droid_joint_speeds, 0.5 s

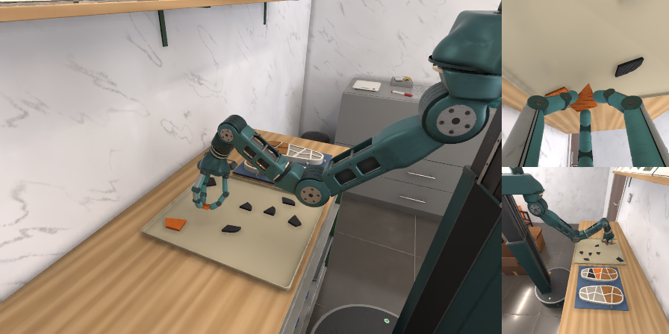R joints 15 39 87 -4 -95 -127, 622 -84 75, 20 42 -89, -51 82 27, 29, tips 0 -22 152, 20 11 152, -20 11 152. Torso joints 601. Base. Camera 416 602 622, 9 -85 -51, -99 -11 1

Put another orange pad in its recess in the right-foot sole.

[0.56, -0.11, 0.17, 0.67, -0.33, 1.17, 0.90, 0.000, 0.000, 0.000, 0.003, 0.002, 0.001, -0.003, 0.002, 0.000, 0.000, 0.000, 0.000, 0.000]
